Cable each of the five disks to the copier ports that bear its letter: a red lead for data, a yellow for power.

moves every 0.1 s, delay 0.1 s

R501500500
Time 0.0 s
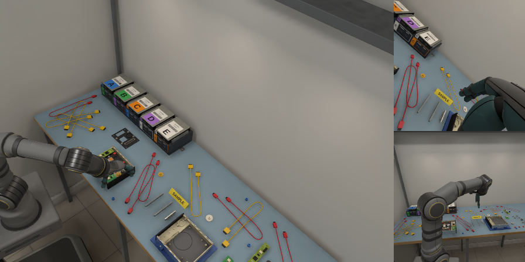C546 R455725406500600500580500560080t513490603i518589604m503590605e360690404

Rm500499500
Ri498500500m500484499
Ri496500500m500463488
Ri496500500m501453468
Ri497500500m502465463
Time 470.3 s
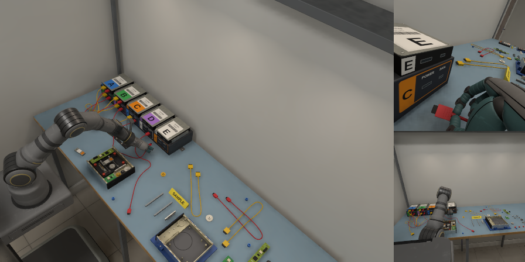C546 R470793499532587537581495441000t515529590i517541591m505537555e409700445

R484479511518496504500
R478474515520493507500m500501499
R475472518519491510500t500507497
R477473520514490514500
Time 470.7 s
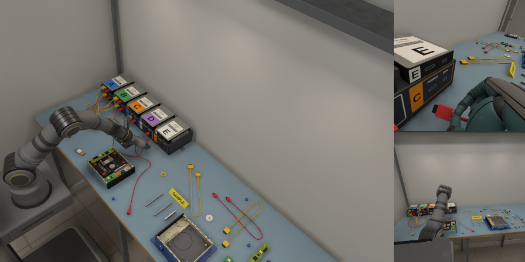C546 R466788503528582550583506444000t515529590i516541592m505538554e407695441

R482476522509492518500
R492482524501498523500
R501489525494503526500
R507496523490507527500i502493495
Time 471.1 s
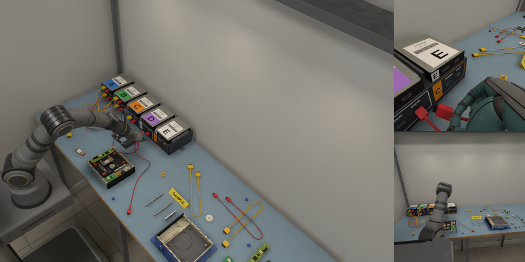C546 R460781509511578561584526452000t515529590i516541592m505538553e403691436

R508501518489508526500t501508496i502491494
R506503512491506520500t501510495i502490493
R504503507494504514500t501511495i503489492
R502502503497502507500t501513494i503489491
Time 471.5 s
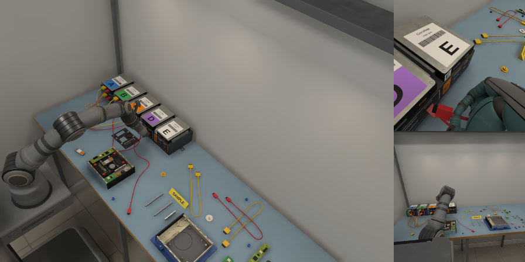C546 R462780515494585553571541443000t515529590i516540591m505538553e411700439

Rt500509496i502492494
Rt500506497i501494495m500500499
hold
hold
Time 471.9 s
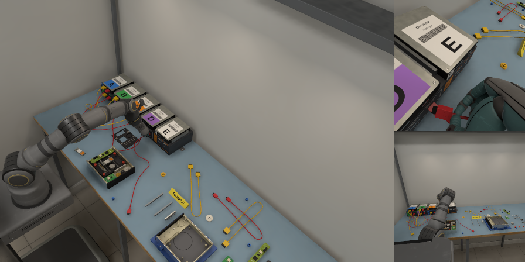C546 R462781516489586551568543441000t515530590i516540591m506538553e413703441

hold
R500499500
R500499501497501498500
R500498501494501494500
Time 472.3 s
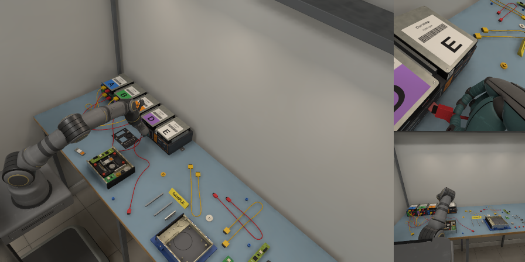C546 R462781516490586551568543441000t515530590i517541591m506538552e413703441

R499497502487502488500
R499496502481502483500
R498495503477503478500
R498495504475503475500
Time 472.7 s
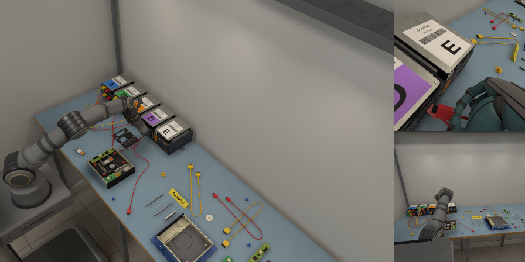C546 R462780516500592539571527435000t515530590i517541591m506538552e410703448

R498496504474503473500
R498496504474503472500t500508497i501492495
R498496504476503472500t500509496i501491494m500500501
R498496505478503473500t501510495i502490493
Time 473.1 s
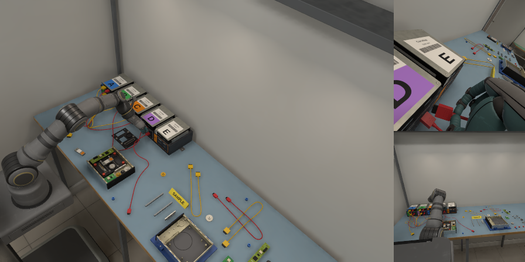C546 R463780516523596516571495430000t515530590i517541591m506538552e406706457

R499497505482502478500t501512494i503489491
R500498504487502483500t501513493i503488490
R501499502t501512494i503489492
Rt500507497i502492495m500500499
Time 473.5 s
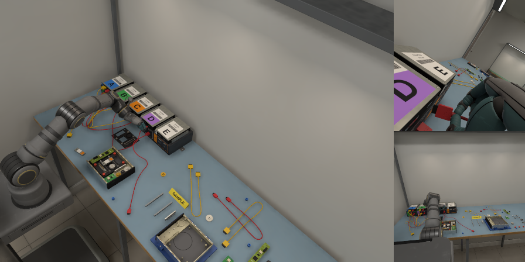C546 R463779517546589496564464433000t515530590i516540591m506538553e401713467

R501499500499500498500t500506497i501493495
hold
hold
Ri501493495
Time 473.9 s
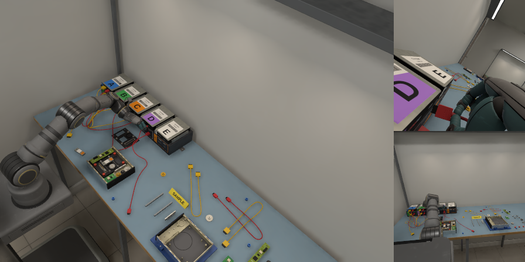C546 R463778517550586493562459433000t515530590i517541591m506538552e400715469

Rm500500501
hold
hold
hold
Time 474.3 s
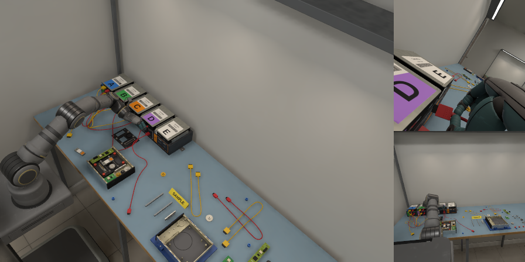C546 R463778517550586493562459434000t515530590i516540591m506538553e400715469

hold
R501500499t500506497
R501501499t500505498i501494496
Rt500504498i501495496
R502502499i501495497
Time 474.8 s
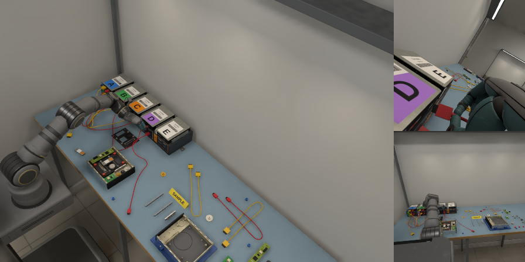C546 R463778517550586494562459434000t515530590i516540591m506538553e400715469

R503501500m500499501
R503501501t500504499m500499502
R503500501i501496497
R503500501m500500502
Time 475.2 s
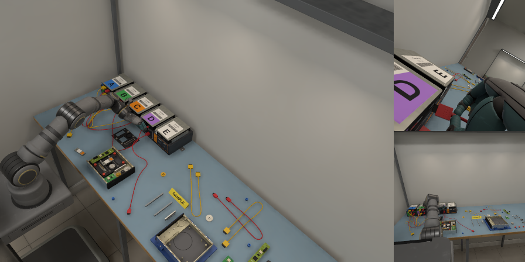C546 R464779517550586493562459434000t515529590i516541592m506537554e400715469

Rt500503499
R502500500
Rm500500501
hold
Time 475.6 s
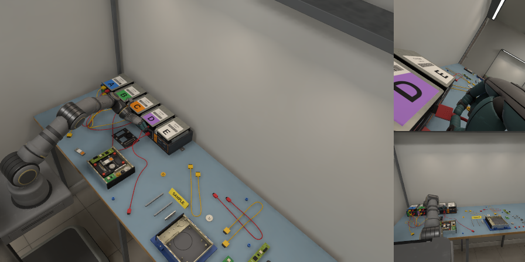C546 R464779518550586493562459434000t515530591i517541592m506537556e400716469

hold
R502500500t500505498i501494496m500500499
R502500501500498500500
R503500501502495500500m500500498
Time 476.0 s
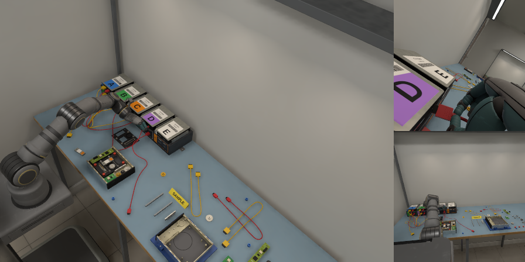C546 R464779518550586494562459434000t515530591i516541592m506537556e400716469

R503500502503491499500t500506497i501493495m500500498
R504500502504490499500
R504500502504490499500
Rm500501499
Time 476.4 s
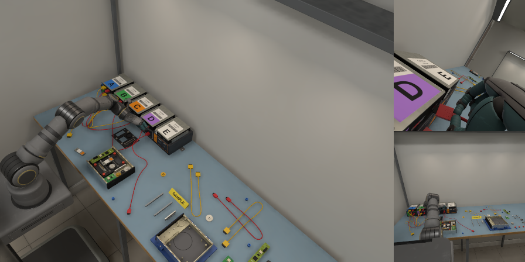C546 R465779518551586500567460438000t515530590i517541591m506537554e401713467

hold
R503501502
Ri500493496
hold
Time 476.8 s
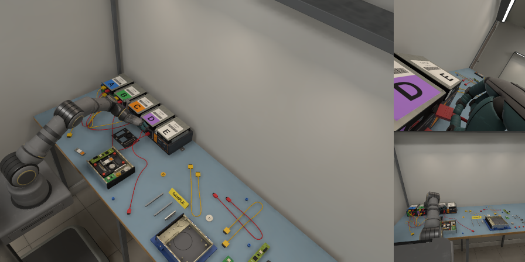C546 R465779518552586504570461440000t515530590i517541591m506538553e401710466

hold
R502501502503500504500
R502500502507500508500
R503500502513500514500
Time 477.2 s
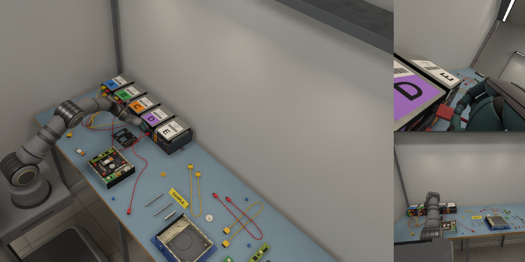C546 R465779518550586505570462440000t515530590i517541591m506538553e401710465

R503500502518500518500
R503501502522500522500
R503502501524500523500
R503502501524500524500
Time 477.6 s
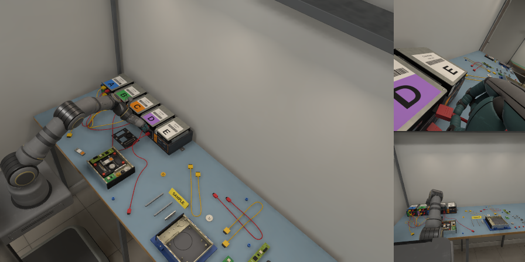C546 R465779518535592520575486435000t515530590i517541592m506538553e403706460

R503502501524500524500
R502502501524500524500
R502501501523500523500
R502500501521500520500
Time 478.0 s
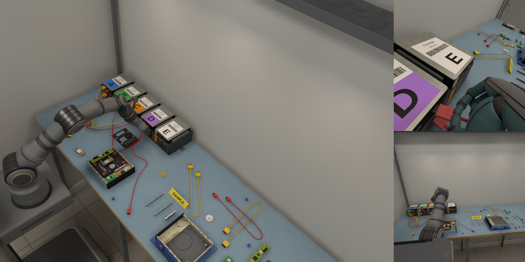C546 R464780519513590542574520436000t515530590i517541592m506538553e408702450

R502499502517500516500
R502499502512499511500
R501499502
hold
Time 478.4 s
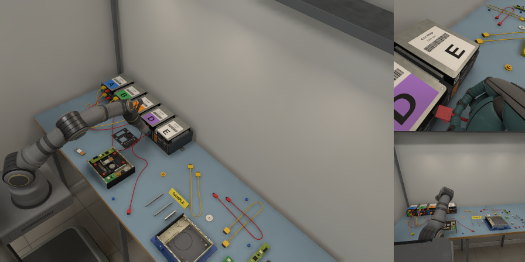C546 R464780519499582557569542441000t515530590i517541592m506538553e412701442

hold
hold
hold
R501500502498501502500t500508497i501492494
R501500501495501503500i501491494
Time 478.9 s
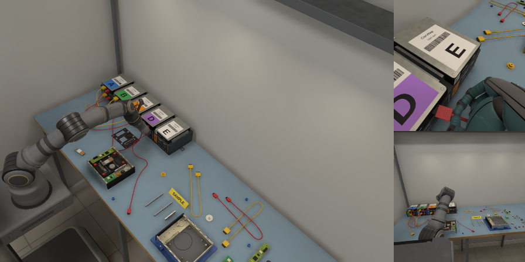C546 R464780519497581558569544442000t515530590i517541592m506538553e412702441

R500501501492501505500t501508496
R500501500490501506500
R500501500492501506500
R500500501494503504500
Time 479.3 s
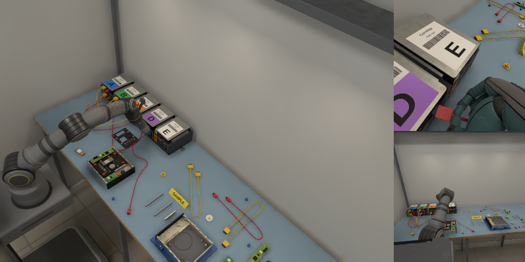C546 R464780519494585552566542438000t515530590i517541592m506538553e413704443

R500499500497508503500
R499499500498515501500
R497499501499520501500
R496500501499523501500
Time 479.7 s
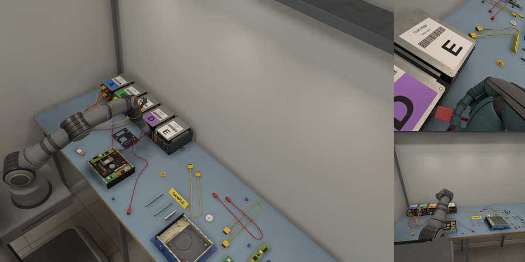C546 R464780519496587549559542431000t515530590i517541592m506538553e413706445

R496500503499523501500
R497500504500521500500
R498500506
R499500506
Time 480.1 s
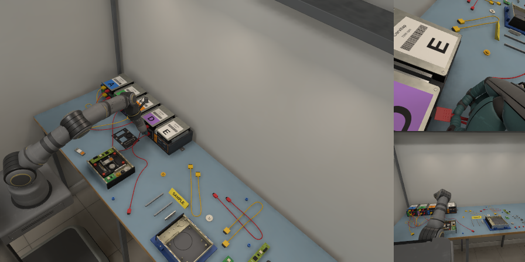C546 R463780519506587549542542420000t515530590i517541592m506538553e412707449

R501500506500502500500
R502500505
R503500504500499500500
Rt501508497
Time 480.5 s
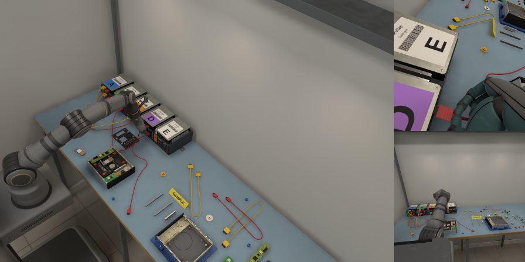C546 R462780520508587549540542418000t514530590i517540592m506538553e411708451

hold
hold
R503500503501498500500t501509496i502490493
R504500503501497500500t502512494i503487490
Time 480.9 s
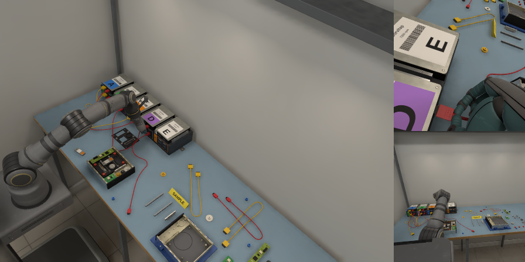C546 R462780520508587549540542418000t514531590i517540592m506538553e411708451

R505500504502496499500t502513493
R507500505502496499500
R507500505
R508500506
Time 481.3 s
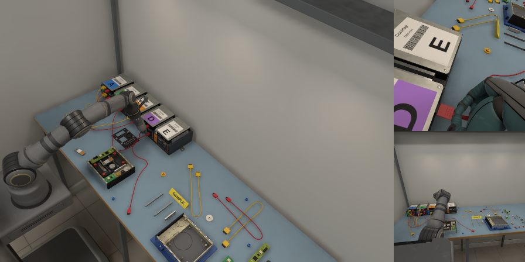C546 R463780521507586550543543421000t515531590i516540591m506538553e412708451

Ri503487490
hold
hold
R505500505500499500500
hold
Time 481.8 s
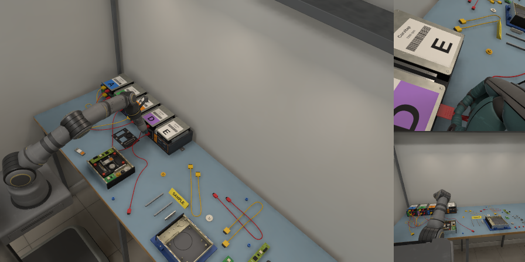C546 R463780521507586551544543421000t514532590i516540591m506538553e412708451

hold
hold
R503500503
R502500502i503487490
R501500501t502508496i502493494m500500502
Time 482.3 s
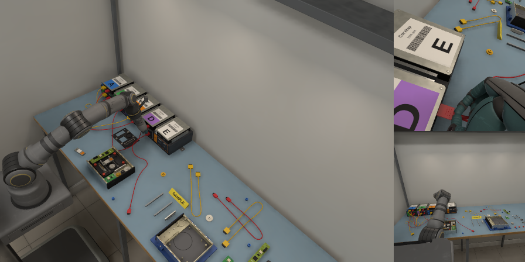C546 R463780521506586550545543421000t514532590i516540591m506538553e412708451

Rt501501499i500504499m500498504
R501500501t500495500i498511500m500499506
R501500500t500494501i498512501m500499507
R499496498t501494501i498510501
